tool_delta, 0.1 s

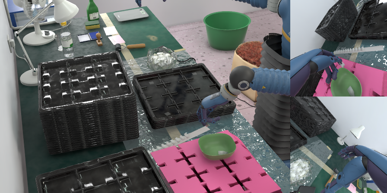R -9 795 2108, 0 100 0, -96 0 -29, 116, tips 15 -27 139, 23 111 142, 6 111 142, -11 112 137. L 201 962 1243, 3 100 -3, 97 -4 -23, 0, tips 30 -79 132, 20 -76 142, 5 -24 101, -8 -21 90. Camera 1919, -3 55 83, 100 6 0

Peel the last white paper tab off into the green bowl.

R500500500500500500500 L473524516502502482501t497493496i502512498m500500499r500500500
